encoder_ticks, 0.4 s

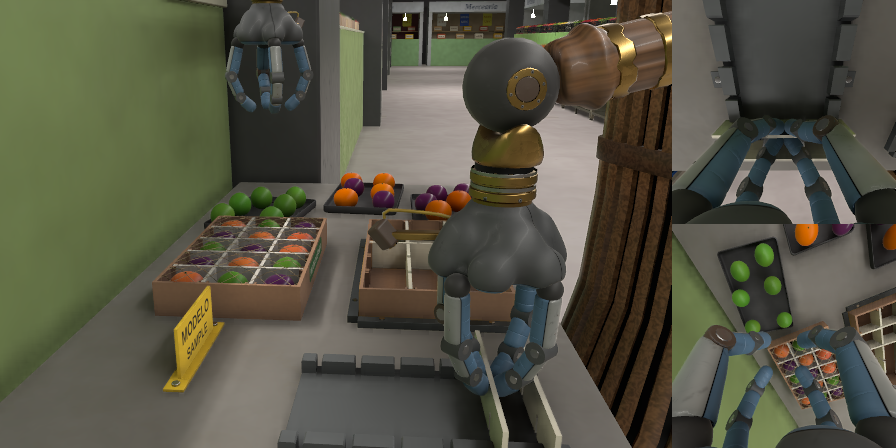R joints 48 78 -111 97 75 -71 -36, 666 -247 1080, 0 0 -100, 0 100 0, 56, tips 0 -38 179, 38 0 179, 0 38 179, -38 0 179. L joints 77 41 -96 79 42 -78 124, 587 471 873, 0 0 -100, 39 -92 0, 10, tips 0 15 179, 13 1 179, -1 -15 179, -14 -1 179. Torso joints 637. Camera 891 965 1195, -27 -92 -28, -96 28 0
2592,2938,784,3152,2900,1240,1639,56,0,-38,179,38,0,179,0,38,179,-38,0,179,2922,2516,955,2948,2526,1165,3454,10,0,15,179,13,1,179,-1,-15,179,-14,-1,179,637

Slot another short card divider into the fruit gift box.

2592,2938,784,3153,2900,1240,1639,56,0,-37,179,38,0,179,0,38,179,-38,0,179,2928,2519,957,2964,2526,1152,3457,0,0,1,170,-9,0,165,0,5,166,8,0,165,637
